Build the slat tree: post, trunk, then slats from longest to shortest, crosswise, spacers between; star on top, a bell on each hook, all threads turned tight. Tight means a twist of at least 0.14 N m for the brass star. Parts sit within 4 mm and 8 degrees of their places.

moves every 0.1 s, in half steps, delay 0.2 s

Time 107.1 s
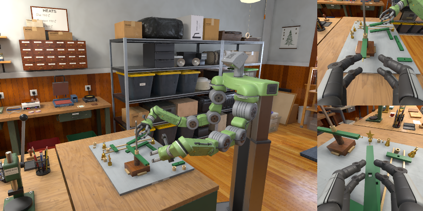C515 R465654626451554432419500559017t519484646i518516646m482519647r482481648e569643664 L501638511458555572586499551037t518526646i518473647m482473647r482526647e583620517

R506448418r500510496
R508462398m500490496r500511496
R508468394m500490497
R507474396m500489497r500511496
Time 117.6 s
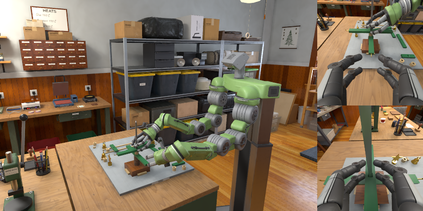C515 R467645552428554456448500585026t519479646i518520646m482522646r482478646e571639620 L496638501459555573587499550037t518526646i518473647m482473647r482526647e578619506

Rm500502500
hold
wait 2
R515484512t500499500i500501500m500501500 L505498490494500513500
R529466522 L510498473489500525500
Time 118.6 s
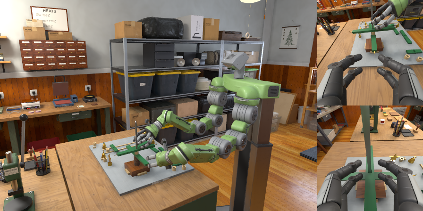C515 R472638555428554456448500585037t519473646i518526647m482527646r482474646e574638622 L497638494451553569586515549037t518526646i518473647m482473647r482526647e581622504

R589510495512470485500t500504500i500494499m500494499r500506499 L504496480512498473500
R598522490515462482500t500499501i500502501m500502501r500498501 L504496492509498476500
R604528488515456482500 L504498499506500485500
R606532487515450482500
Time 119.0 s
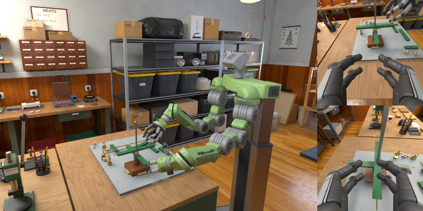C515 R490635556441562449434500575030t519476646i518522646m482523646r482478646e581638626 L499638483457554572587504549037t518526646i518473647m482473647r482526647e577610495

R599538488511442484500i500502500m500501500
R591540488508436485500
R578542488502434487500 L501498504
R566544490499434490500
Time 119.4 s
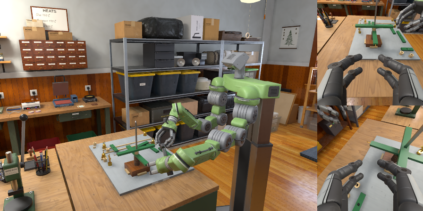C515 R512642552470573438411502546035t519475647i518525647m482525647r482475647e585637629 L499638483459554573587499549037t518526646i518473647m482473647r482526647e577608495

R551542493491434492500
R539542495485434494500
R520544497480436498500
R504544499475440502500
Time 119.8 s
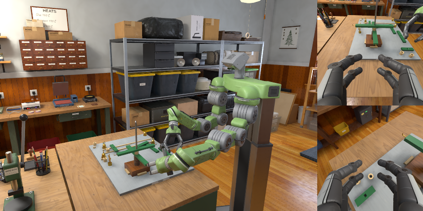C515 R526651550506571430400508500035t519474647i518526647m482525647r482475647e582638630 L499638483459555573587499549037t518526646i518473647m482473647r482526647e577609495

R494540500473448501500
R488540502475456500500
R491538503481472500500
R497536503490486501500
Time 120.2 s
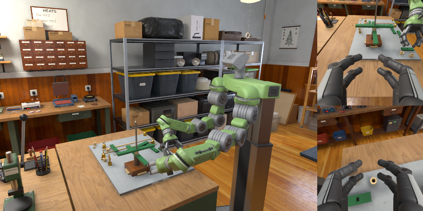C515 R527659549533560427408504462035t519475647i518526647m482525647r482475647e574638629 L499638483459555573587499549037t518526646i518473647m482473647r482526647e577609495

R503522503
R503506503
R503500503500500500500
hold
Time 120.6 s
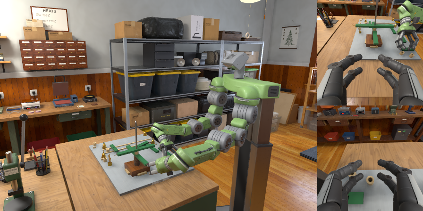C515 R526666549543554427414500449035t519475647i518526647m482525647r482475647e569639628 L498638483459555573587499549037t518526646i518473647m482473647r482526647e577609495

hold
hold
hold
R503512501
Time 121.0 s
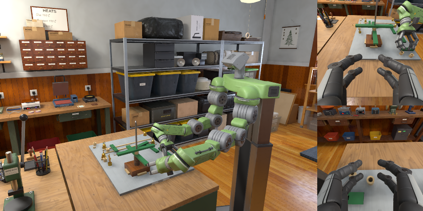C515 R526666549543554427414500449035t519475647i518526647m482525647r482475647e569639628 L499638483459555573587499549037t518526646i518473647m482473647r482526647e577609495

R503526501
R501532504503500501500
R501530504
R501528502
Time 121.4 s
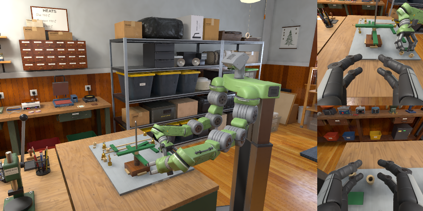C515 R526670549543554428414500449035t519475647i518526647m482525647r482475647e569641628 L499638483459555573587499549037t518526646i518473647m482473647r482526647e577609495

R503522501
hold
R501502504
hold
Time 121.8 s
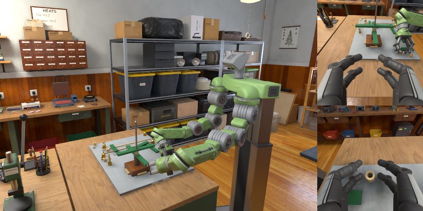C515 R526676549543555428414500449035t519475647i518526647m482525647r482475647e569642628 L499638483459555573587499549037t518526646i518473647m482473647r482526647e577609495

Rt500503500i500497500m500497500r500504500
R503498501t500506500i500495500m500495500r500506500
Ri500495500m500495500
Rt500506500i500495500m500495500r500506500
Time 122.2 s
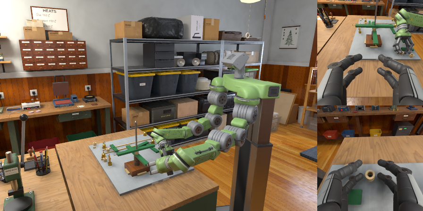C515 R526676549543555428414500449033t519476647i518524647m482524647r482476647e569642628 L499638483459555573587499549037t518526646i518473647m482473647r482526647e577609495

Rt500505500i500495500m500495500r500505500
Rt500501500i500499500m500499500r500502500
Rt500504498i500494498m500494498r500507497
Rt500507497i500489496m500489496r500512495
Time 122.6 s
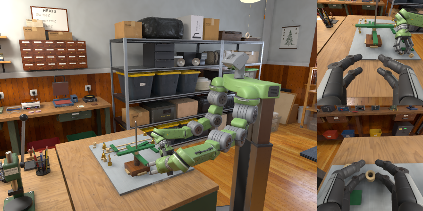C515 R526676549543555428414500449021t519483647i518519647m482519647r482482647e569642628 L499638483459555573587499549037t518526646i518473647m482473647r482526647e577609495

Rt500510496i500486495m500484494r500515494
hold
hold
Rt500492504i500509505m500498501r500500501
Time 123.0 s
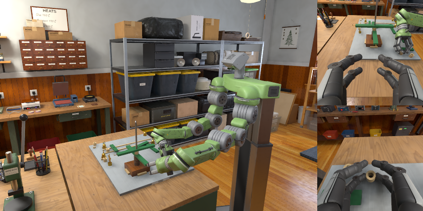C515 R526676549543555428414500449000t519491643i518507643m482518646r482484646e569642628 L499638483459555573587499549037t518526646i518473647m482473647r482526647e577609495

Ri500510505m500497501
Ri500508503
Rm500496499
R501496504i500501500m500496499r500503500
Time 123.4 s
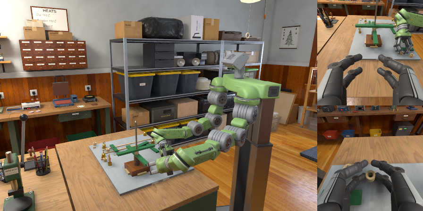C515 R526676549543555428414500449010t519486646i518512646m482518647r482483647e569642628 L499638483459555573587499549037t518526646i518473647m482473647r482526647e577609495

R501476504m500495498r500504499
R502452499
R496432489500504500500r500505498
R491420473500508500500m500495498
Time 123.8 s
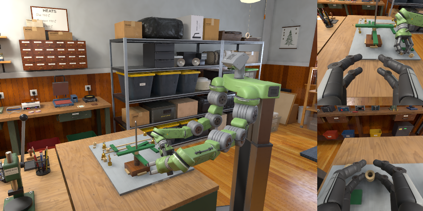C515 R526673549542555428414500449015t519484647i518515647m482517647r482482648e569641628 L499638483459555573587499549037t518526646i518473647m482473647r482526647e577609495

R483418451498514501500r500506498
R475424432497518499500r500506498
R469428426499520498500m500494498
R467426427500522500500r500507498
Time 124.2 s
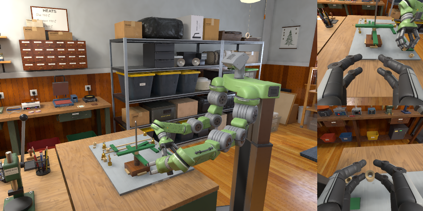C515 R523657541537555425410500456015t519484647i518515647m482517647r482482647e566634623 L499638483459555573587499549037t518526646i518473647m482473647r482526647e577609495

R464426432501522502500
R459426436499524503500r500507497
R452426440498524501500m500493498r500508497
R447426444498524501500
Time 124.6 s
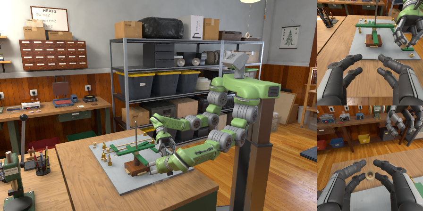C515 R516643527527555421405501468015t519484647i518515647m482517647r482483647e562627617 L499638483459555573587499549037t518526646i518473647m482473647r482526647e577609495

R442426448499524503500
R440426453501524502500m500492497r500508497
R435422465501524502500
R434420484499526503500r500509497
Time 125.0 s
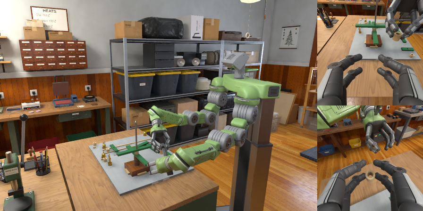C515 R502626512513555417401501485015t519484647i518515647m482517647r482483647e554610607 L499638483459555573587499549037t518526646i518473647m482473647r482526647e577609495

R436420515499526503500m500491497
R438426542498524501500
R445436567498520501500
R452446584500518500500r500510497
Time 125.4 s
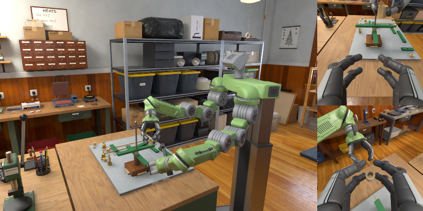C515 R487610511498555416400501502015t519484647i518515647m482517647r482483647e549597606 L499638483459555573587499549037t518526646i518473647m482473647r482526647e577609495

R458452594501514502500m500490497
R462456595501512502500
R464458594500512500500
R466460592500512500500m500489496r500510497
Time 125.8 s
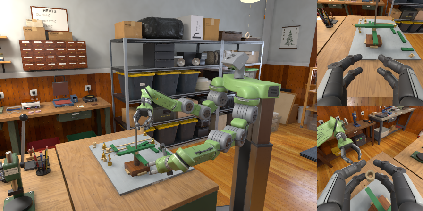C515 R477598528488555417401500514015t519484647i518515647m482517647r482483647e547594615 L499638483459555573587499549037t518526646i518473647m482473647r482526647e577609495

R469464584500512500500
R474476572500510500500r500511497
R484500546m500489496
R493520522502502499500r500511496
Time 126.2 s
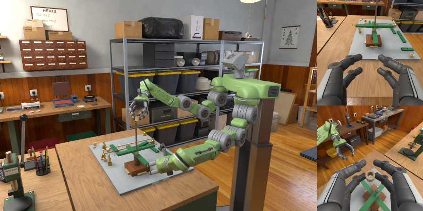C515 R470591545481554418403500522015t519484647i518515647m482517647r482483647e546592622 L499638483459555573587499549037t518526646i518473647m482473647r482526647e577609495

R499518509m500488496
Rr500512496
hold
hold
